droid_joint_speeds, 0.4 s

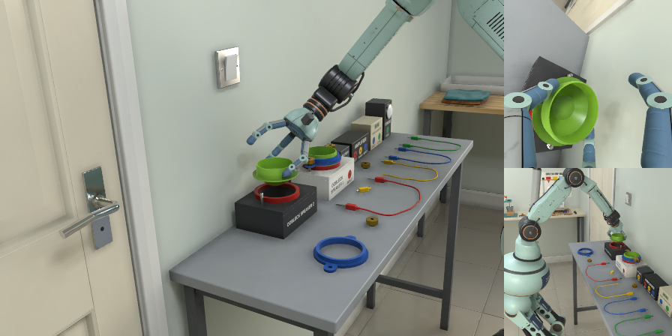R joints -26 29 104 83 35 -65, 463 402 166, 16 75 -64, 91 13 39, 112, tips 0 -56 148, 64 37 147, -52 33 147. Torso joints 250. Base. Camera -485 1140 566, 77 -55 -33, -60 -80 -5

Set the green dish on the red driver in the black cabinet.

[0.00, 0.06, 0.01, 0.11, -0.01, -0.13, 0.31, 0.000, 0.000, 0.000, 0.000, 0.000, 0.000, 0.000, 0.000, 0.000, 0.000, 0.000, 0.000, 0.000]
